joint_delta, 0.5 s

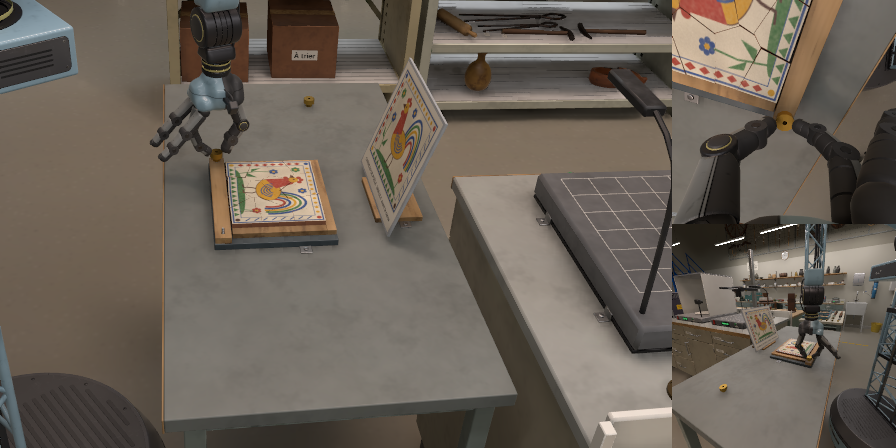R joints -4 61 4 119 -75 3 -82, 559 70 70, 0 1 -100, -96 28 1, 20, tips 0 -22 177, 30 125 157, 0 21 178, -30 126 156. Torso joints 761. Base. Camera -353 -1253 1013, 57 58 -58, 75 -66 7

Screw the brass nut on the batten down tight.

R478500474498800479823487t500501497i500503497m500488496r500500500 B500500500
